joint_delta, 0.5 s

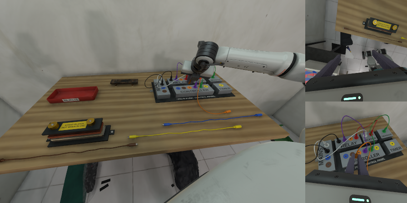R joints 113 77 -110 113 -123 81 85, 517 -488 118, 49 -41 -77, -70 -71 -7, 12. L joints -19 136 36 92 134 -96 27, 411 326 287, 0 0 -100, 0 -100 0, 128. Torso joints 322. Base. Head -29 42. Camera 144 -40 439, 66 -36 -66, -48 -88 0

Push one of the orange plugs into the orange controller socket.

R467503435449399393487488 L500499500502499501501500 T501
